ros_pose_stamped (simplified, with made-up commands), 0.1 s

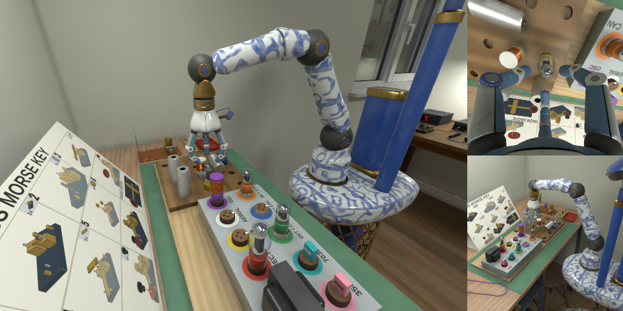R 547 -41 144, -2 -1 -100, 24 97 -1, 53, tips 0 -35 146, 30 17 147, -30 17 146. Base. Camera 704 531 434, -36 -83 -44, -92 39 1
pose: {position: {x: 0.5469, y: -0.0412, z: 0.1445}, orientation: {x: -0.119, y: -0.993, z: 0.004, w: 0.007}}
gripper: {position: 0.0531}
thumb: {thumb_x: 0.0000, thumb_y: -0.0345, thumb_z: 0.1463}
index: {index_x: 0.0299, index_y: 0.0174, index_z: 0.1465}
middle: {middle_x: -0.0300, middle_y: 0.0173, middle_z: 0.1465}
base: {forward: 0.0000, left: 0.0000, turn_left: 0.000}

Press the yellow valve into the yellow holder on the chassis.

pose: {position: {x: 0.5470, y: -0.0408, z: 0.1446}, orientation: {x: -0.119, y: -0.993, z: 0.005, w: 0.006}}
gripper: {position: 0.0536}
thumb: {thumb_x: 0.0000, thumb_y: -0.0346, thumb_z: 0.1461}
index: {index_x: 0.0304, index_y: 0.0174, index_z: 0.1461}
middle: {middle_x: -0.0301, middle_y: 0.0175, middle_z: 0.1460}
base: {forward: 0.0001, left: 0.0001, turn_left: 0.000}
